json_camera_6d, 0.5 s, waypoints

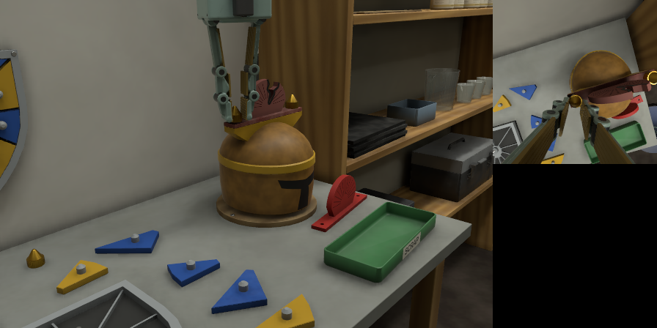R -19 -109 902, 2 95 31, 94 -13 33, 26. Camera 420, -3 -95 -32
{"arm": {"position": [-0.019, -0.109, 0.902], "rotation": [-0.349, -0.286, 0.893, 0.937, -0.128, 0.325], "gripper": 0.026}}

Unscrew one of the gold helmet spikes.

{"arm": {"position": [-0.025, -0.110, 0.901], "rotation": [0.199, -0.312, 0.929, 0.980, 0.042, -0.196], "gripper": 0.040}}
